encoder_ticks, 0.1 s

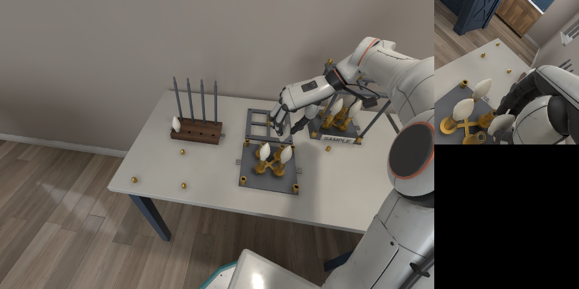R joints -6 21 85 5 107 -149, 554 191 1003, 0 7 -100, -41 91 6, 24, tips 21 43 177, 34 88 178, 8 87 177, -14 61 80, -31 59 72. Torso joints 424. Base. Head 27 49. Camera 12 191 1487, 58 29 -76, 45 -89 0
1977,2287,3012,2101,3262,353,24,21,43,177,34,88,178,8,87,177,-14,61,80,-31,59,72,424,0,0,2048,2350,2609

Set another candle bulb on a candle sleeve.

1981,2307,3000,2071,3287,328,9,23,57,173,33,80,176,8,82,175,-14,60,80,-30,59,73,424,0,0,2048,2350,2609
